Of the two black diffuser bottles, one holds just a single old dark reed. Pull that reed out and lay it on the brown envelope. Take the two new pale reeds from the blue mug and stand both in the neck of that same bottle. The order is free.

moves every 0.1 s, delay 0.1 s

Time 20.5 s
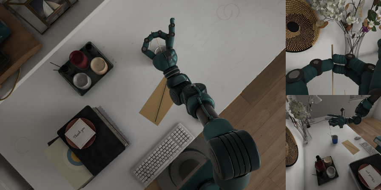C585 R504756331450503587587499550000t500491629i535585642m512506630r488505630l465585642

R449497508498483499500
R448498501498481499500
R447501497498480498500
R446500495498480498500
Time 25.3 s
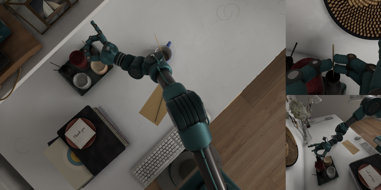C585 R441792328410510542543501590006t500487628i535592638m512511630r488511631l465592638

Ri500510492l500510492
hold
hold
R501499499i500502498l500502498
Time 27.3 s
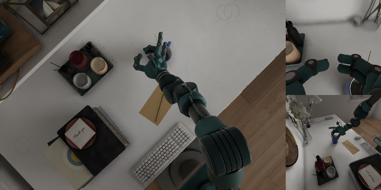C585 R505790321455552573583494556014t500483628i535602629m512515631r488515631l465603629

R534510519495512494500
R524513518497509496500
R513514514498506497500
R504513510
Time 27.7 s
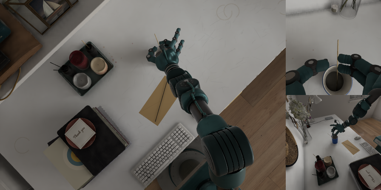C585 R518795328470559575590491543014t500483628i535602629m512515631r488515631l465603629

R500508505
hold
hold
hold
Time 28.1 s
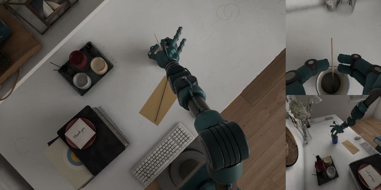C585 R519797330472560575590490542014t500483628i535602629m512515631r488515631l465603629

R499502503
R498505506
R497507509
R496506509
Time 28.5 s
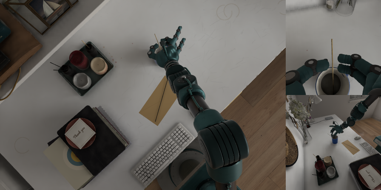C585 R518799332472560575590490542014t500483628i535602629m512515631r488515631l465603629

R496506509
R497506508
R498506507
R499504505
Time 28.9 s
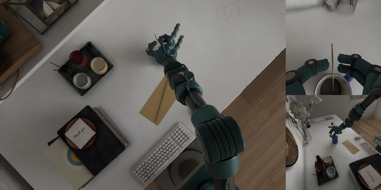C585 R517801335472560575590490542014t500483628i535602629m512515631r488515631l465603629

R499502503
hold
hold
Rt500502500m500498500r500498500
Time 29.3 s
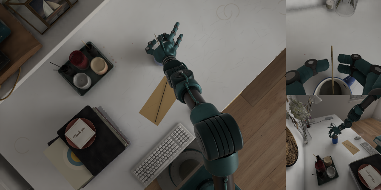C585 R516802337472560575590490542013t500483628i535602629m512514631r488514631l465603629

Rt500505500m500495500r500495500
Rr500495500
Rm500495500r500495500
Rt500504500m500495500r500495500
Rt500504500m500495500r500495500
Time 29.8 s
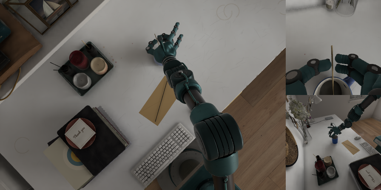C585 R516802336472560575590490542004t500487628i535602629m512509631r488509631l465603629

Rt500504500m500495500r500495500
Rt500504500m500496500
Rt500504500
Rt500501499i500500501m500499499r500499499l500499501
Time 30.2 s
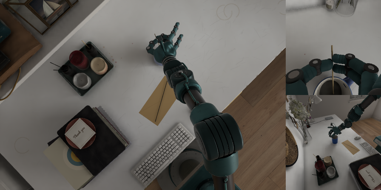C585 R516802336472560575590490542000t500490629i535602629m512505631r488505631l465603629

Rt500502498i500497503m500498498r500498498l500496504
Ri500494505l500494505
Rt500503498i500494505m500496498r500496498l500494505
Ri500494505m500497499l500494505
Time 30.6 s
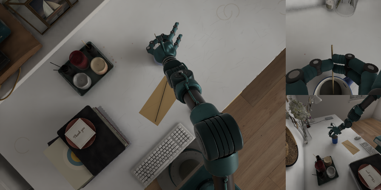C585 R516802336472560575590490542000t500491628i535598633m512505630r488505630l465598633

R500497501501501500500i500494505l500494505
R499492502i500493505l500494505
R498483501503500501500i500493505l500496503
R499475499505500503500
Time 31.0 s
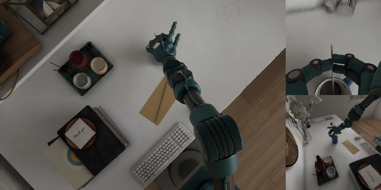C585 R516797337472557577591489541000t500490629i535590639m512505631r488505631l465591638

R501467496508501505500i500496502
R503461493511501506500
R504456491513501507500
R503455490514501508500i500496502m500497498
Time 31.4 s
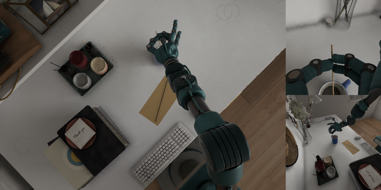C585 R517783335469544584592491538000t500490629i535587641m512505631r488505631l465591638

R499459491513499508500
R493464492512497508500
R484471495509493507500
R473480497506488506500
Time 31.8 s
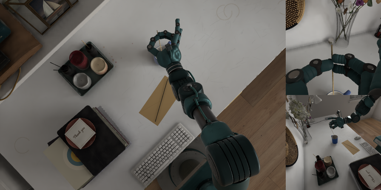C585 R514767331461526588591495541000t500490629i535583642m512505631r488505631l465591639

R465486499504485506500
R460491500503483506500
R457492501503482505500
R457493501502481505500
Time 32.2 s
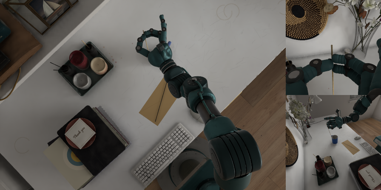C585 R495761331438518577578500563000t500490629i535583643m512505631r488505631l465591639

R456493501502481505500
R455493502502480505500
R454493502501480505500
R455493502501481506500
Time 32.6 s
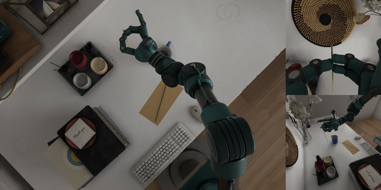C585 R479758331421512561561503579000t500490629i535583643m512505631r488505631l465591639

R454494501501482506500
R455495500502483505500
R458496499501485504500
R463499497501489503500
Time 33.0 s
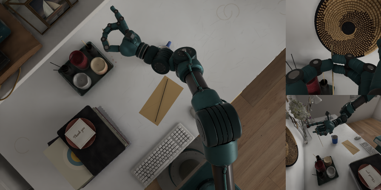C585 R460756330409505541541506591000t500490629i535583643m512505631r488505631l465591639

R470501495501493502500
R477502495
R486502496500499501500
hold
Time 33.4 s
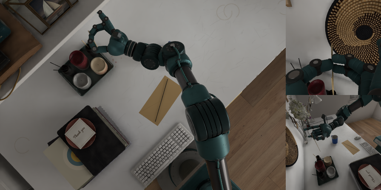C585 R450756328406503535535506594000t500490629i535583643m512505631r488505631l465591639

R499500500
hold
hold
R496502502
R490504504
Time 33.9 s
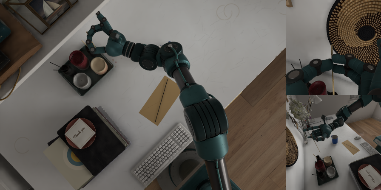C585 R449756328406503535535506593000t500490629i535583643m512505631r488505631l465591639

R485506505
R484506506500499500500
R486508505
R491510503
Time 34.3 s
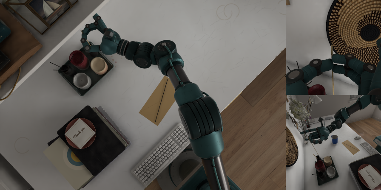C585 R443759330406503534534506594000t500490629i535583643m512505631r488505631l465591639

R495512501
R498513500
R499515499
R500517499
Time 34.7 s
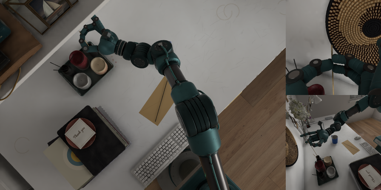C585 R442764330406503534534506594000t500490629i535583643m512505631r488505631l465591639

R500520499
R500524498
R500530498i500499500r500497499
R500533498
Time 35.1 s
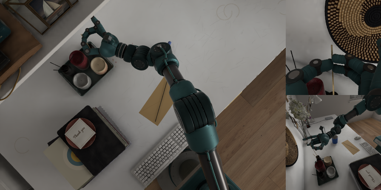C585 R442774330406503534534506594000t500490629i535583643m512505631r488505631l465591639

R501534498
R501532498
R500528498
R500523498
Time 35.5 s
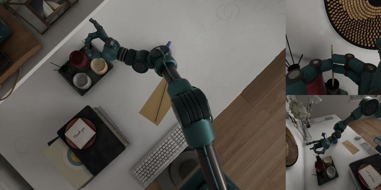C585 R442788329406503534534506594000t500490629i535582643m512505631r488505631l465591639

R500515499
R500510500
R500505500
hold
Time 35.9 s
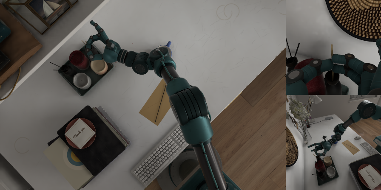C585 R442793329406503534534506594000t500490629i535582643m512505631r488505631l465591639

hold
hold
Rt500502499m500498499r500499499
Rt500501500m500499500r500499500
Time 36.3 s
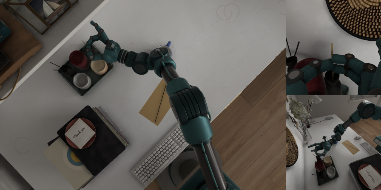C585 R442793329406503534534506594000t500490629i535582643m512505631r488505631l465591639

Rt500499500m500501500r500501500
hold
Rt500498500m500502500r500502500
Rt500497500i500506497m500505500r500505500l500503498
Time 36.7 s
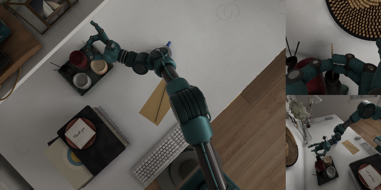C585 R442793329406503534534506594000t500489629i535582643m512506631r488506631l465591639

Rt500493500i500511494m500508500r500508500l500506495
Rt500492500i500513492m500509500r500509500
Rt500495500i500512492
Ri500510492l500505496
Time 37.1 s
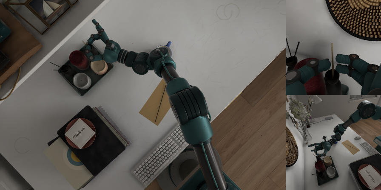C585 R442793329406503534534506594013t500483629i535596635m512515631r488514631l465593637

Ri500508494
hold
R504497498t500499500
R511493495l500504497
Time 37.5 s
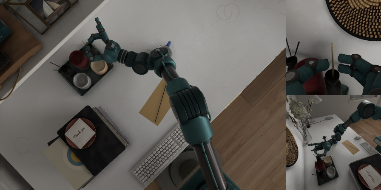C585 R443792328406503534534506594014t500483628i535602629m512516631r488515631l465596635

R519488493499501499500t500497500m500502500r500503500
R523485490498502497500t500493500m500506500r500506500l500504497
R523483488497504495500t500490500m500509500r500509500l500505496
R521483486495506492500t500488501m500511499r500511499
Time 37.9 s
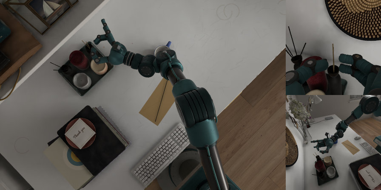C585 R451787325407507537537507592023t500479628i535602629m512520631r488520631l465600632

R519483486493508489500t500487501m500512499r500512499
R517483485492510487500t500486504m500512504r500512504
R516483484491511486500t500486509m500508507r500508507
R515483484491511486500t500486513m500511513r500511513
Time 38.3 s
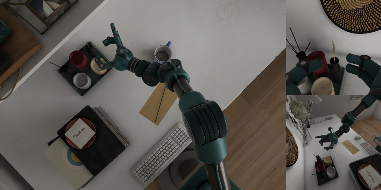C585 R459780319416527547551509586049t500466631i535602630m512534634r488534634l465603629

R515482485491512486500t500487513m500511512r500511512
R515483486491512486500t500488509m500508508r500508508
R515483485491512486500m500507504r500507504
R515484486491512486500
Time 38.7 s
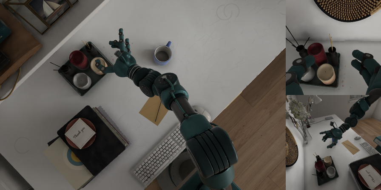C585 R466774313431548555566508575075t500451644i535602630m512545645r488545646l465603629

R514484486491511486500
R513484487491511486500
R512485488492510488500
R510487489493509490500
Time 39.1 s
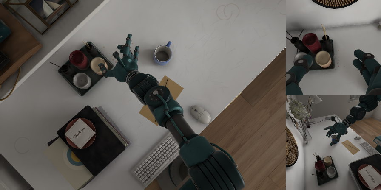C585 R473767307451566557577503563080t500449645i535602630m512547646r488548646l465603629

R506492493495506493500
R502496497498503496500
hold
hold
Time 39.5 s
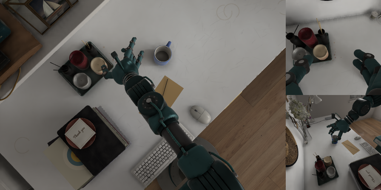C585 R474765305459571557581500559079t500450644i535602630m512547646r488548646l465603629

hold
hold
hold
hold
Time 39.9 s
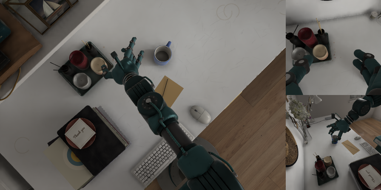C585 R474765305459571557581500559079t500450644i535602630m512547646r488548646l465603629

hold
hold
hold
hold
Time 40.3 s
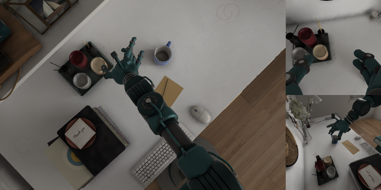C585 R474765305458571557581500559079t500450644i535602630m512547646r488548646l465603629

done
